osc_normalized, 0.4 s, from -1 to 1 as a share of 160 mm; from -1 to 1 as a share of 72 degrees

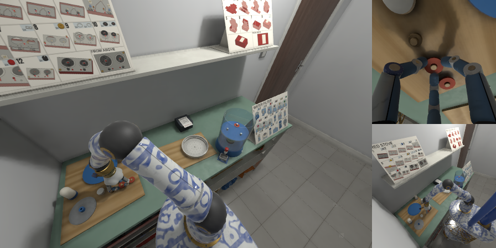R 435 291 891, 1 0 -100, 50 -87 1, 28, tips 0 -21 147, 19 11 148, -20 12 148. Base. Camera 11 110 1623, 63 -36 -69, -50 -87 0

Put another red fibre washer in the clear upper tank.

[0.000, 0.000, 0.000, 0.000, 0.000, 0.000, 0.91, 0.000, 0.018, -0.002, -0.012, -0.007, -0.006, 0.011, -0.007, -0.006, 0.000, 0.000, 0.000]
